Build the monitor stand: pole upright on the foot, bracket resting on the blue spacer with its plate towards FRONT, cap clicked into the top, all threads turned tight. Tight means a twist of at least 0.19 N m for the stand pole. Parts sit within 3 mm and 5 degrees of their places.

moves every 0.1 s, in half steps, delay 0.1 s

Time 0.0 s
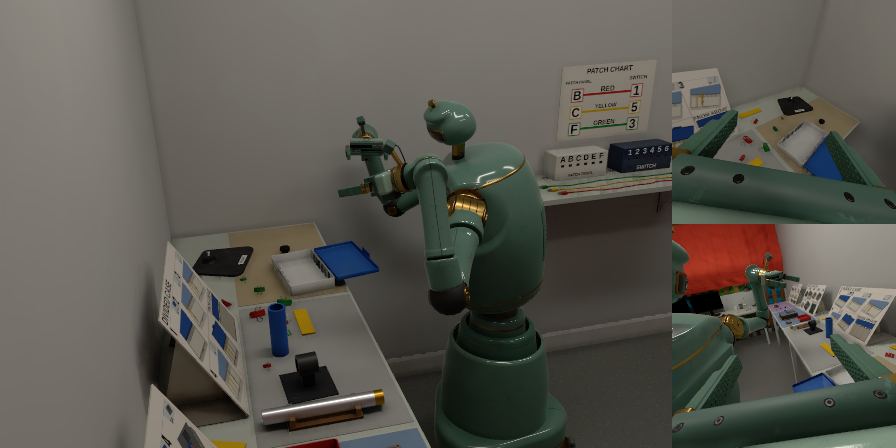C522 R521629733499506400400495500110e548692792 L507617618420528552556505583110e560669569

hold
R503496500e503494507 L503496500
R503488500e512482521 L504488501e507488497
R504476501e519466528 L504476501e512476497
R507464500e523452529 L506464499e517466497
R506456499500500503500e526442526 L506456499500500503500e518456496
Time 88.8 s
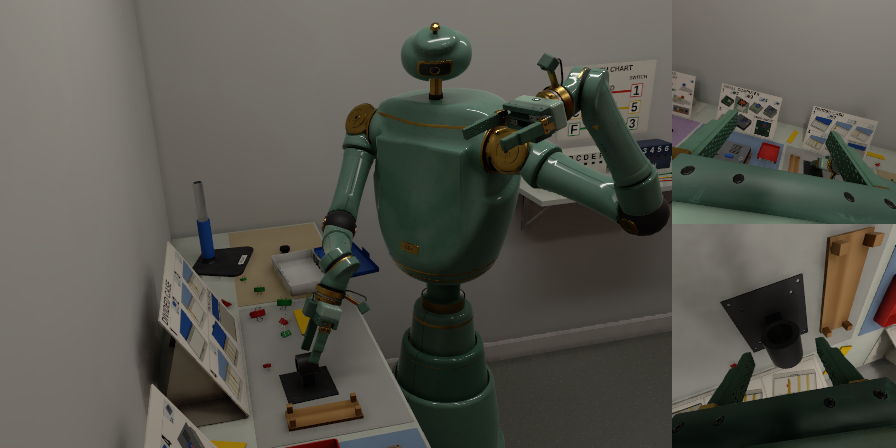C522 R476696547464589471527480406076e498650635 L562562508410529467467505594110e648608532

R487530488
R490522493
R495512496
hold
hold
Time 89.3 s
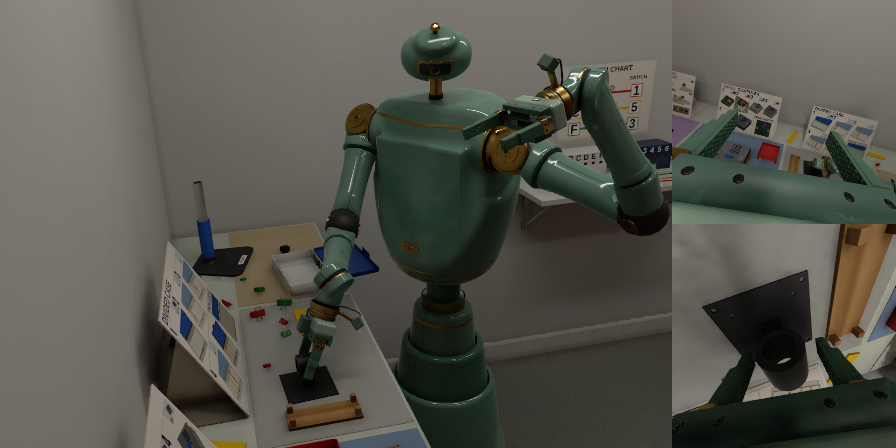C522 R474702544465589470527479406076e499649633 L562562508410529467467505594110e648608532

R499498502500500500460
R499500502500500500460
R500500500500500500460
R500500500500500500490
R500500500500500500490
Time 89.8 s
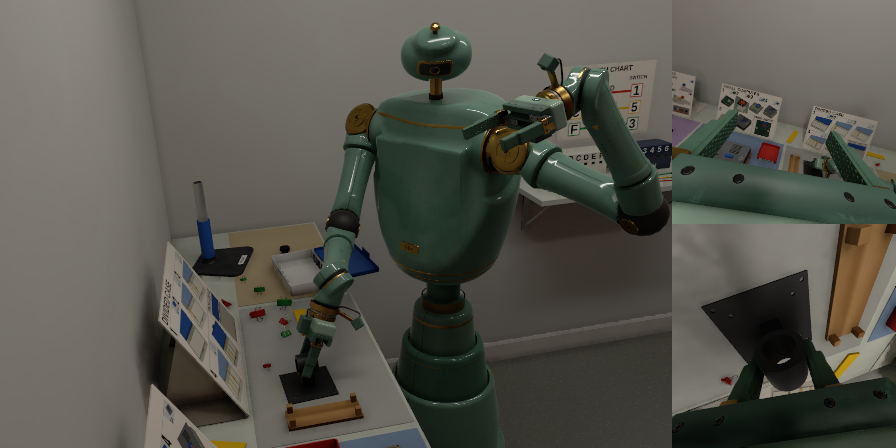C522 R473702544465589470527479406047e499649633 L562562508410528467467505594110e648608532

R500500500500500500490
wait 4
R500480500
R499460502
R494436501498504499500
R489420505494508498500
R477408508491516496500
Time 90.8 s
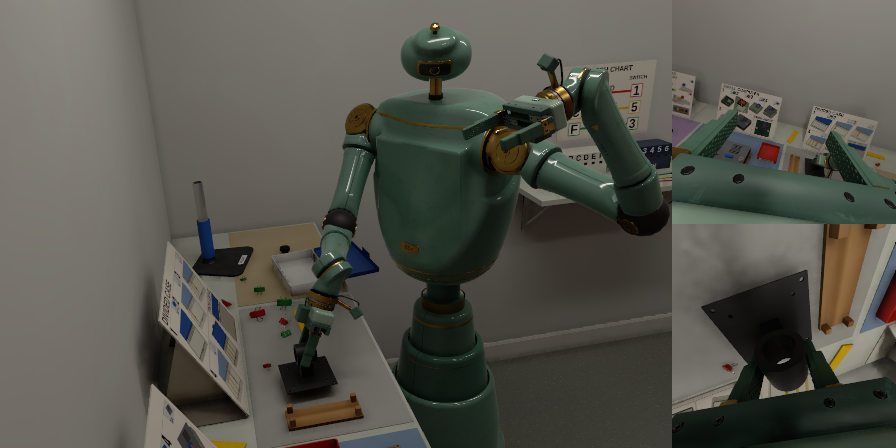C522 R472691545465589470524477406047e496648633 L562562508410528467467505594110e648608532

R465404511486522492500
R454402516483528490500
R448402521480532490500e474492506
R444404526480532490500
R442406532481532489500
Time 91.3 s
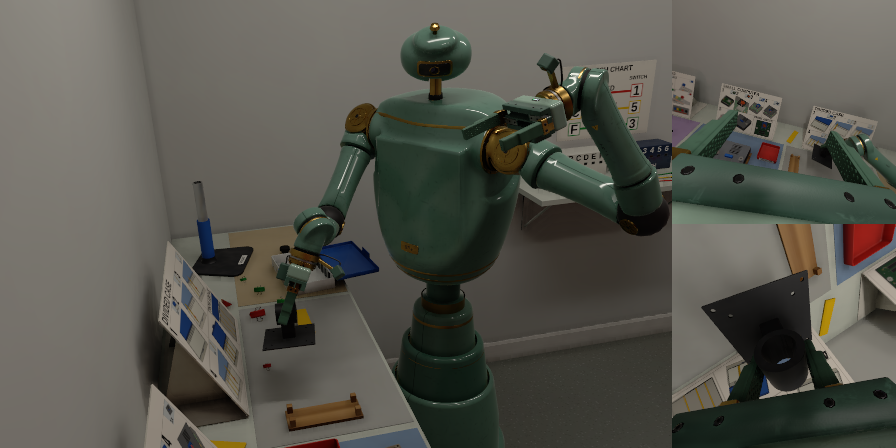C522 R461666549465587465499462408047e488646635 L562562508410528467467505594110e648608532

R440408538479534488500
R438412544478534489500
R438418552480534490500
R439422557480534490500
R439428564478532489500
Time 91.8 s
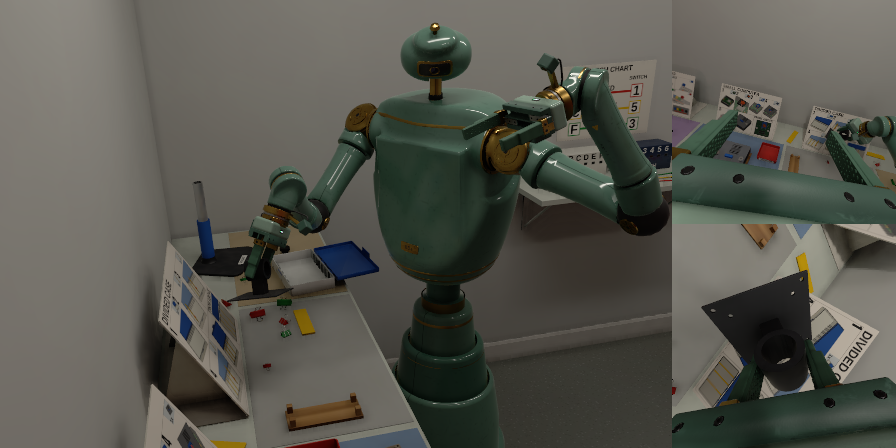C522 R446645561462583460468448421047e477642640 L562562508410528467467505594110e648608532

R438434569479532488500
R438440576481534489500
R440446580481534489500
R441452585478534489500
R443458589478532489500
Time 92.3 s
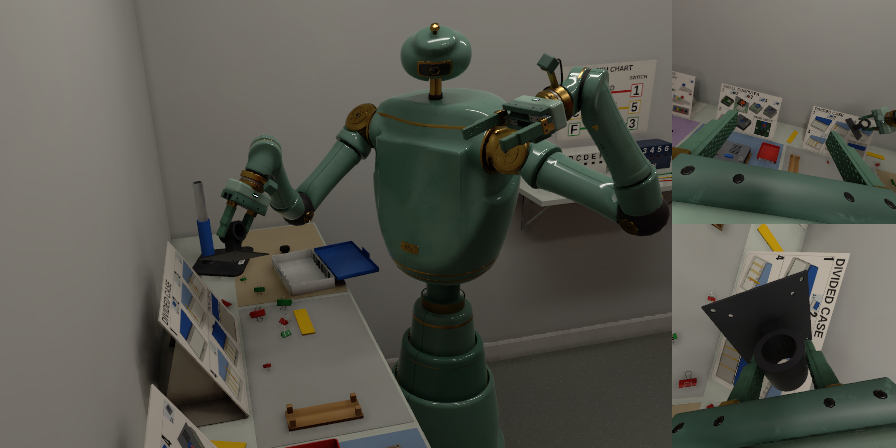C522 R430630581458580456442440445047e467640651 L562562508410528467467505594110e648608532

R443464592481532489500
R444468595481534489500
R446474599478534489500
R449478601478534489500
R451482603481534489500
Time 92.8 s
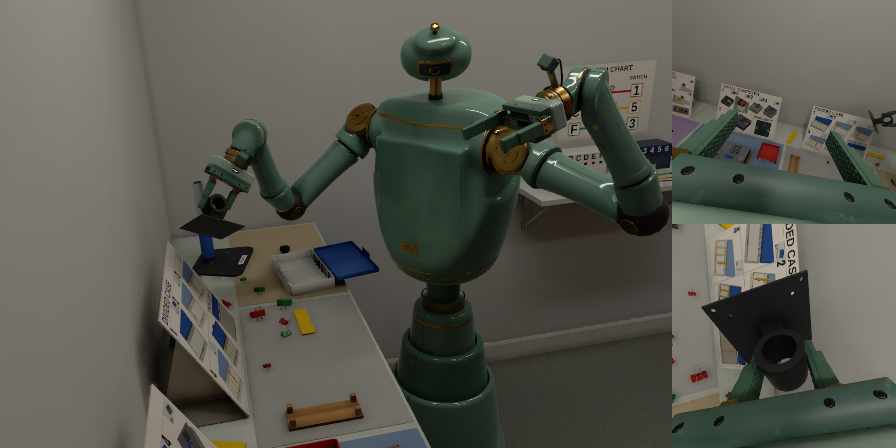C522 R416623606453576454424439477047e462642665 L562562508410528467467505594110e648608532

R451484603481534489500
R451488605481534489500
R455490606481534489500
R457492607480534490500
R457494607478534489500
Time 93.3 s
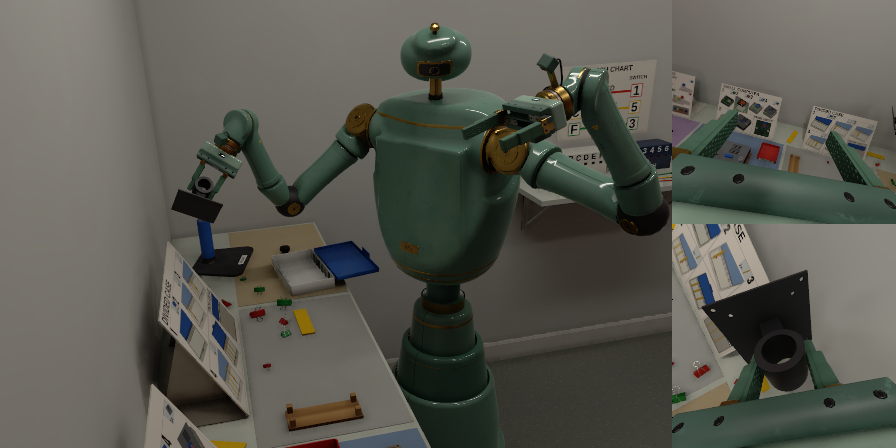C522 R404620633447573456416446510047e462644676 L562562508410528467467505594110e648608532

R459496608479534488500
R459498608481534489500
R460500610480534490500
R463502609481534489500
R463502609481534489500
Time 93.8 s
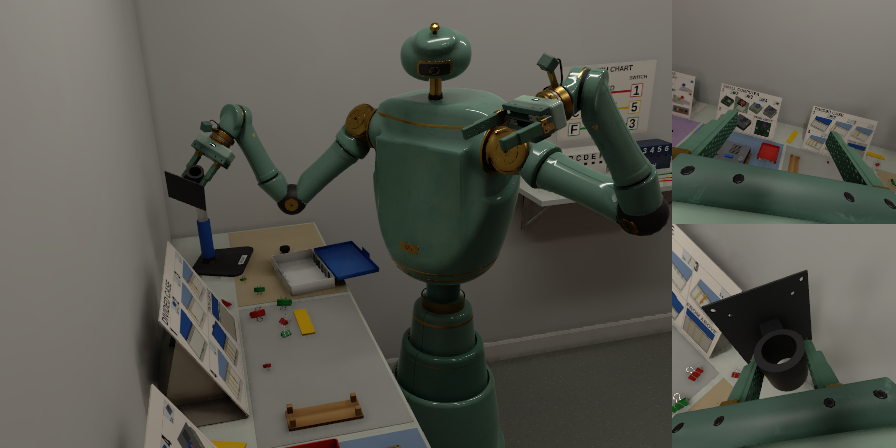C522 R394621661442571459420460544047e462645684 L562562508410528467467505594110e648608532

R465502610481534489500
R466504611478534489500
R466504611480534490500
R468506610481534489500
R468506610481534489500
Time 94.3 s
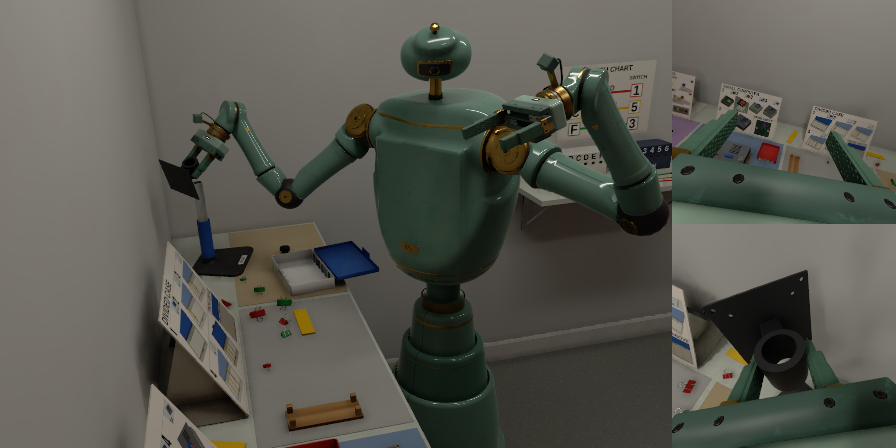C522 R386622686439570463432476569047e460642688 L562562508410528467467505594110e648608532

R469506611480534490500
R472506611480532490500
R475512600483530490500
R478518585486526492500
R486530557491518496500
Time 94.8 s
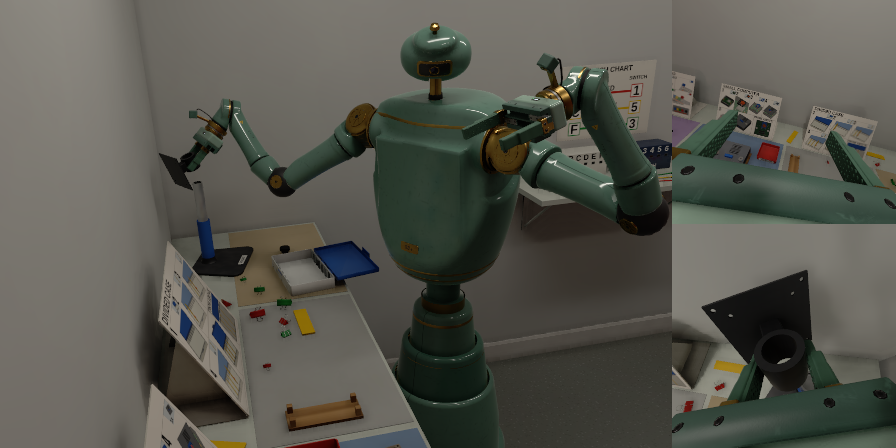C522 R378626715436570469454498589047e454633694 L562562508410528467467505594110e648608532

R495540531494510498500
R499542514498506499500
R501534506
R502518501
hold
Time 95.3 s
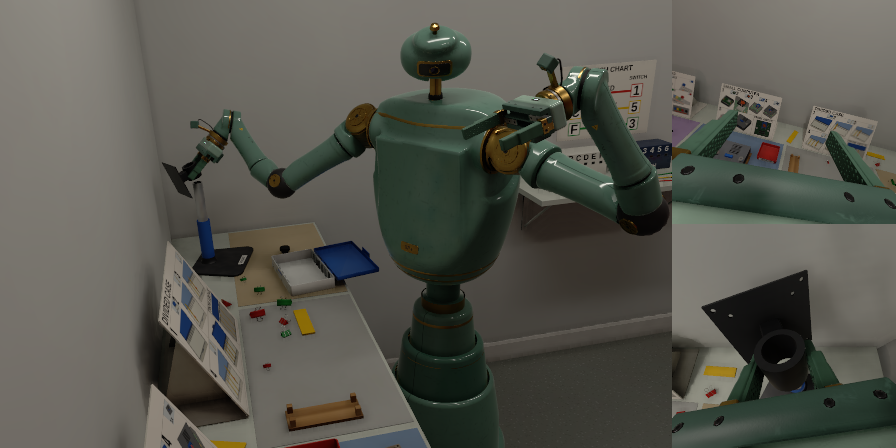C522 R377635719435570470459500591047e455635691 L562562508410529467467505594110e648608532

hold
hold
R501506498498500503500
R502514497
R506516499
R506512502
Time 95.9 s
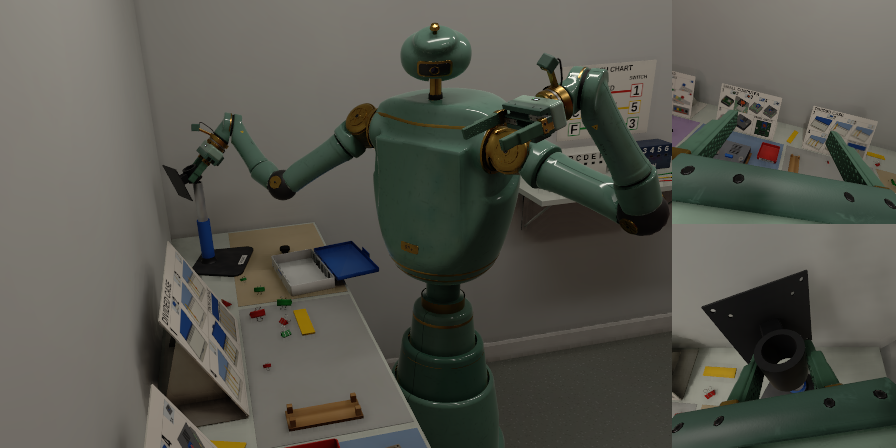C522 R377638719434569470459500591047e456636689 L562562508410529467467505594110e648608532

R509508504499500502500
R511502505498498503500
R509498504495500511500
R508498503490500520500
R506498505488500526500e498500462
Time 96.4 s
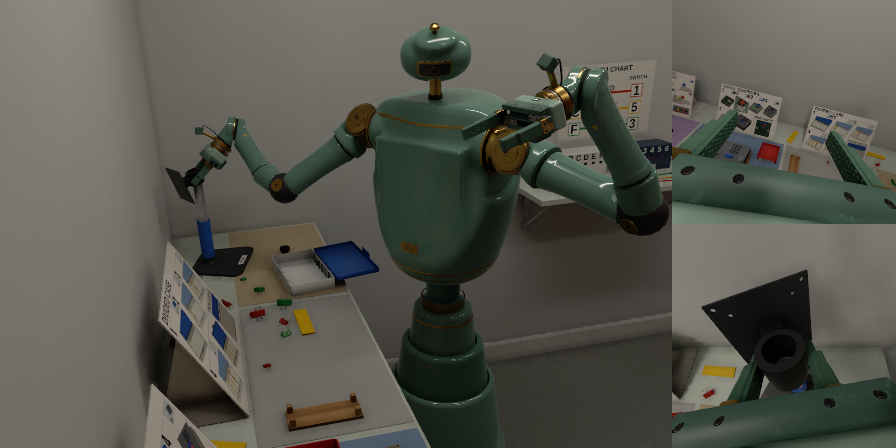C522 R379639720431564468458501591047e457638687 L562562508410529467467505594110e648608532

R505500504488500526500e491490454
R502502501488502526500e487482456
R500504500490502520500e489480465
R500500500493500513500
hold
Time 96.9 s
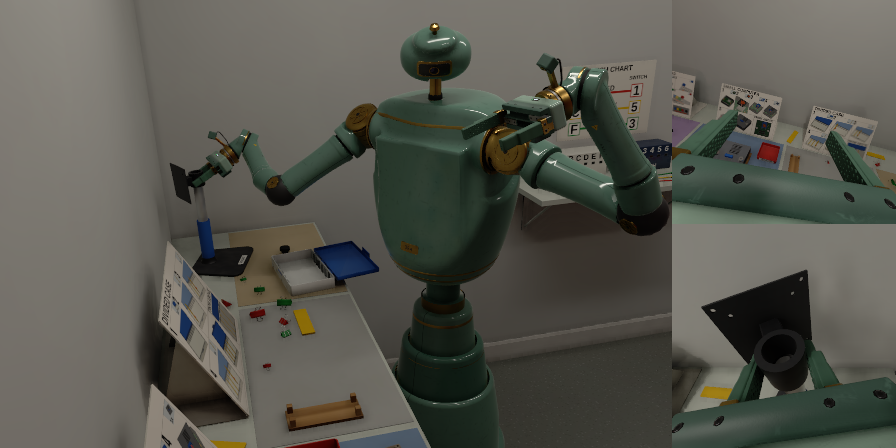C522 R379640720418544463459501591047e455635678 L562562508410529467467505594110e648608532

hold
hold
hold
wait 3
R503512500499492502500e498496506
R504530498499482502500e495494516
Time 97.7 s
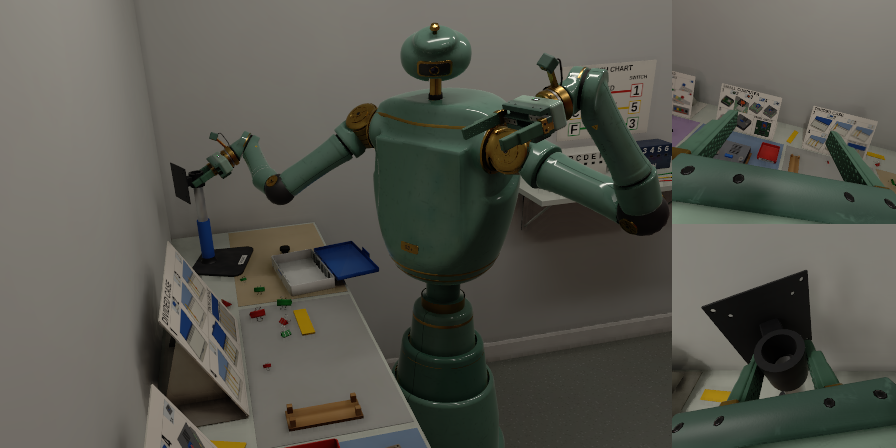C522 R379641720419544461457501590047e454635678 L562562508410529467467505594110e648608532

R502554497499474502500e496496529
R502572497500470500500e500502542
R505584496500468500500e501500550
R507586497500466500500e505502561
R506576499500468500500
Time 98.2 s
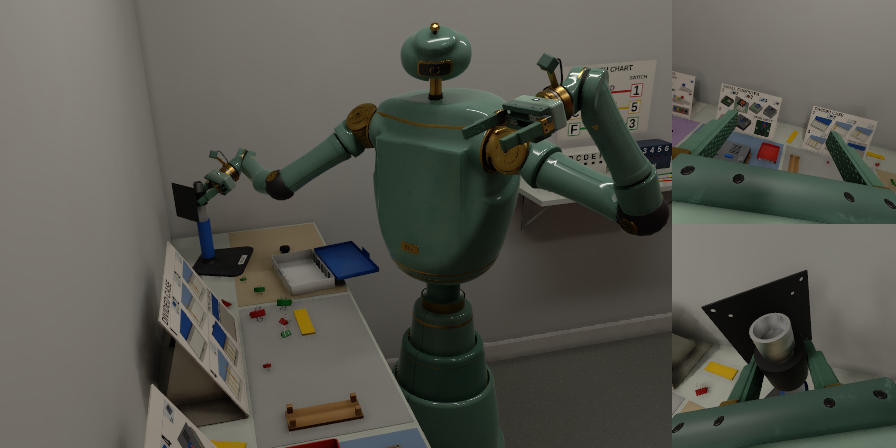C522 R380660718433543439433501574047e454634690 L562562508410528467467505594110e647608532

R506560499500472500500
R504538498500478500500
R503520500500484500518
R503506500500490500500
hold
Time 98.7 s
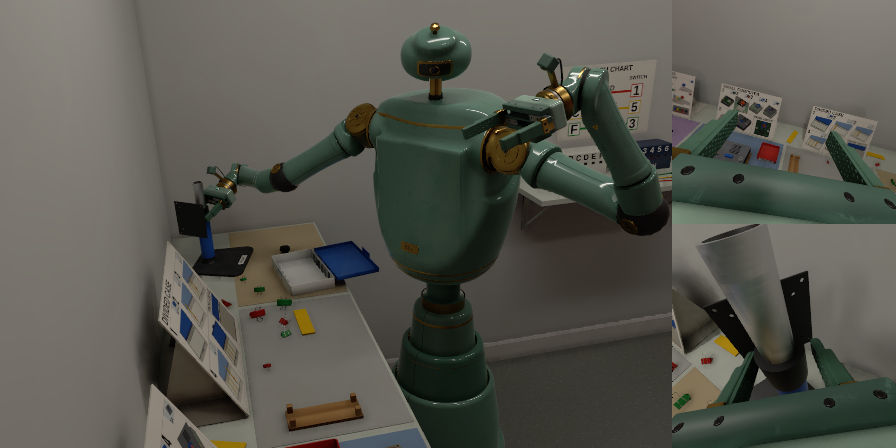C522 R380670718445542428420501560065e456633703 L562562508410528467467505594110e648608532

hold
hold
hold
R509492514
R520484527
R530476537501502498500
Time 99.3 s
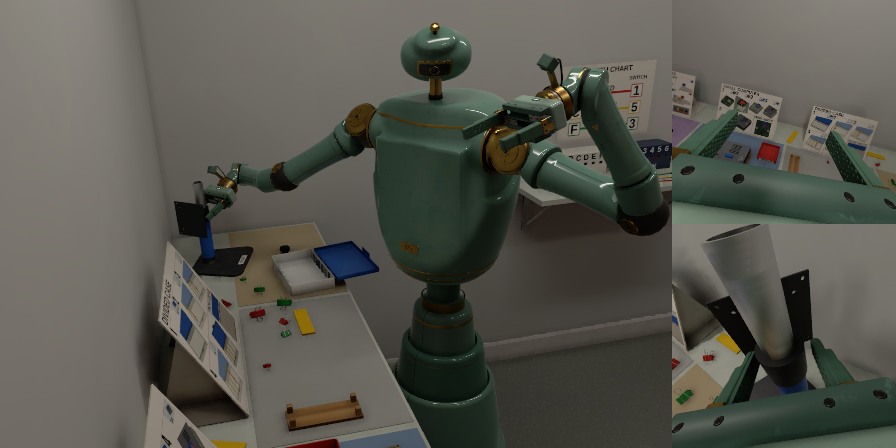C522 R382668721445543428420501561065e457633704 L562562508410529467467505594110e648608532

R534472539501506498515
R533470529501512498500
R532470513501520496500
R530470497503528492500
R527470487501532491500
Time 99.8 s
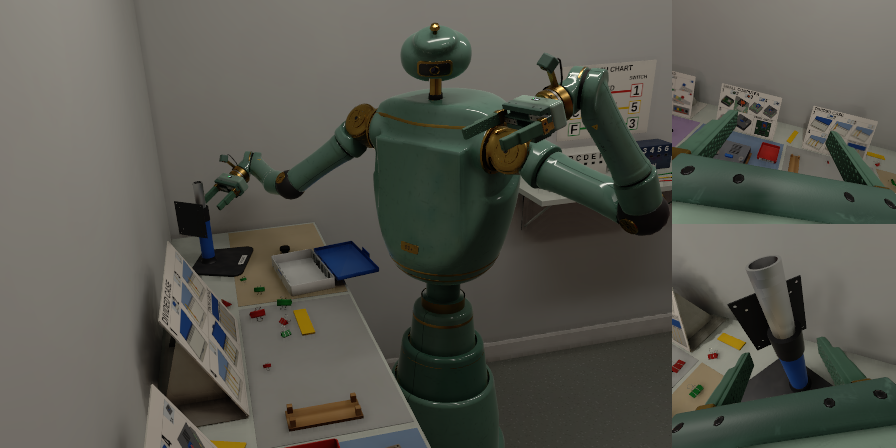C522 R391661726437547438430502572080e461641697 L562562508410529467467505594110e648608532

R527468483501534491500
R528468481501536491500
R528470478503536490500
R529470477501534488500
R529468474501534488500
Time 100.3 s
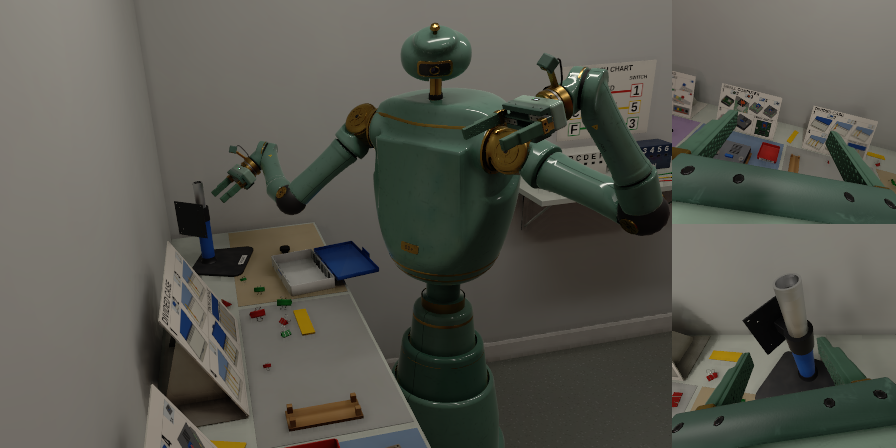C522 R398654722426553459454505589080e462644681 L562562508410529467467505594110e648608532

R528466471501536488500
R527466463501536488500
R524466456501534486500
R514468446500532483500
R501472437501532481500
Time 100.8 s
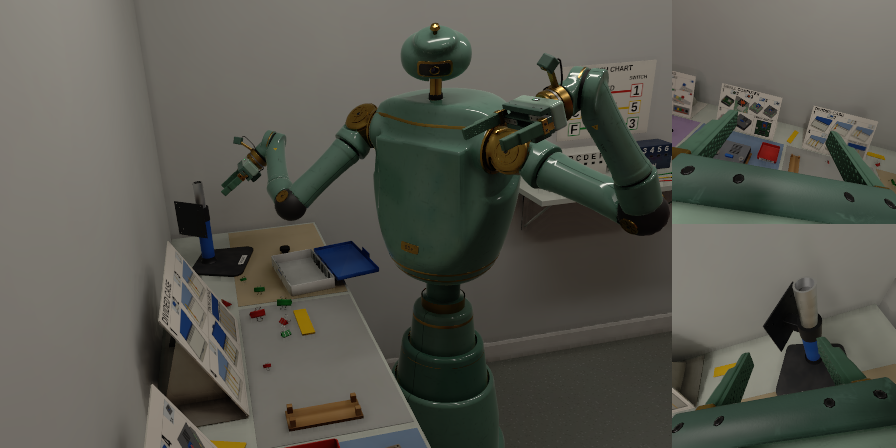C522 R405644711424564486488507599080e464639655 L562562508410529467467505594110e648608532

R481478427501528481500
R463484424502524480500
R444494427502516480500
R429502431504510478500
R421508438505504479500e488470489
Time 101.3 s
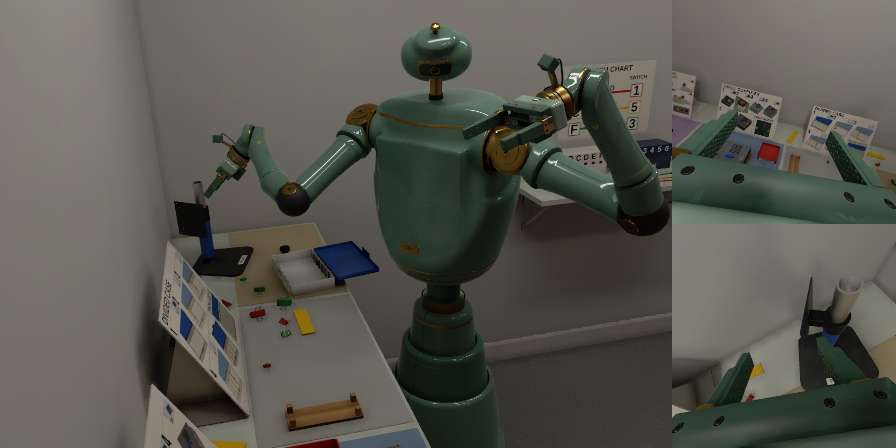C522 R394642692436577501508505600080e467628637 L562562508410528467467505594110e648608532

R420510447507500480500e478470504
R429510458506496485500
R445510470504496488500
R467506484
R489502495
